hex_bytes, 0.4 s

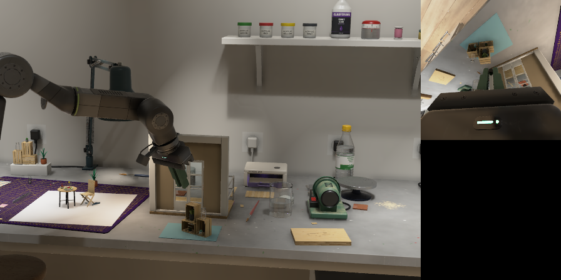R -74 475 1645, 29 89 35, -77 -1 64, 9. Base. Camera 624, 0 21 98, 100 -1 0

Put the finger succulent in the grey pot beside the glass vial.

7EE72C9357E18177BEEF0800800800
